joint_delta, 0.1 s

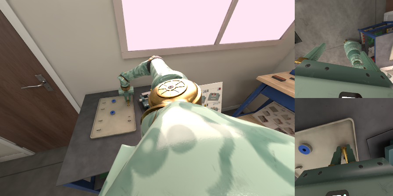R joints 74 74 -105 65 -98 67 -146, 384 -611 24, 0 0 -100, -90 -44 0, 17. L joints 135 51 -111 88 159 -127 79, 467 334 424, 1 0 -100, 0 -100 0, 110. Torso joints 399. Base. Head -74 42. Camera 68 -81 592, 20 -71 -67, -96 -27 0

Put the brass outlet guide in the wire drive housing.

R510507500509491511501483 B500500500
